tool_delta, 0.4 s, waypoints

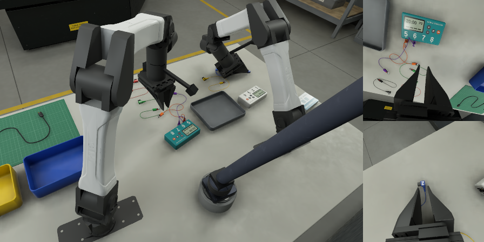R 313 610 883, 62 77 14, 23 -2 -97, 20. L -21 532 553, -3 100 1, -74 -2 -67, 18. Camera 631, 4 73 68, 100 -6 0

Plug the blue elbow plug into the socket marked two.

R502500498500500500500 L500500500
